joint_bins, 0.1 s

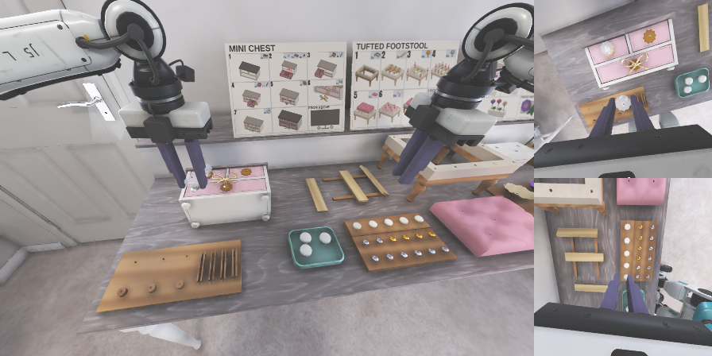R joints 103 56 -83 93 -82 107 -50, 471 -320 213, 1 0 -100, -100 0 -1, 17. L joints 111 38 -92 99 -71 98 60, 443 166 217, -1 0 -100, -3 -100 0, 35. Torso joints 293. Base. Head 0 42. Camera 153 0 488, 74 0 -67, 0 -100 0

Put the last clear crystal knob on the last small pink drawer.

128 128 128 128 128 128 128 35 129 114 126 107 129 128 153 0 128 128 128 128 128 128
